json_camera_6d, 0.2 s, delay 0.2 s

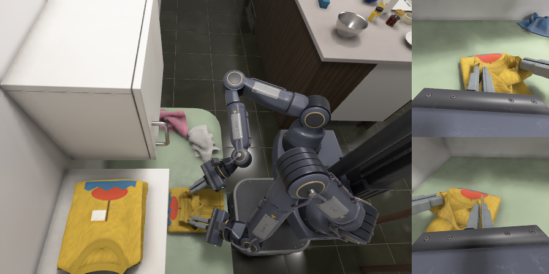R -49 202 880, -82 56 14, -43 -76 49, 4. L -45 302 822, -86 -4 50, 30 -84 46, 5. Base. Camera 1735, 9 -51 -85
{"right": {"position": [-0.049, 0.202, 0.880], "rotation": [-0.382, -0.341, -0.859, -0.432, -0.756, 0.492], "gripper": 0.004}, "left": {"position": [-0.045, 0.302, 0.822], "rotation": [-0.399, -0.548, -0.735, 0.305, -0.835, 0.458], "gripper": 0.005}, "base": [0.000, 0.000, 0.000]}

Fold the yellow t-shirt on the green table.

{"right": {"position": [-0.025, 0.216, 0.904], "rotation": [-0.398, -0.328, -0.857, -0.431, -0.758, 0.490], "gripper": 0.006}, "left": {"position": [-0.021, 0.315, 0.847], "rotation": [-0.410, -0.550, -0.727, 0.304, -0.834, 0.460], "gripper": 0.007}, "base": [0.000, 0.000, 0.000]}
